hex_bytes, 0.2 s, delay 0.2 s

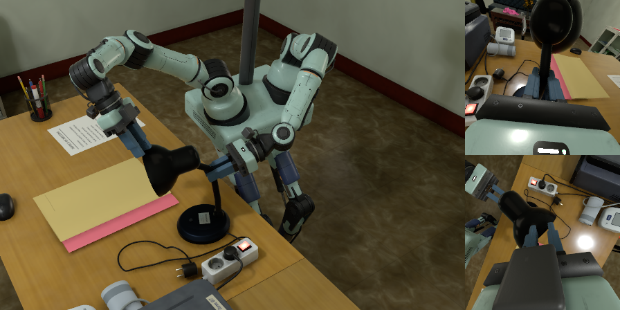R -250 788 1109, 49 85 -20, -39 0 -92, 23. L -90 920 1173, -90 26 -36, -38 -6 92, 17. Camera 1105, -2 59 81, 100 3 0

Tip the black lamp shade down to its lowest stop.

75F82B8BF800800800C18800800800800800800FFF
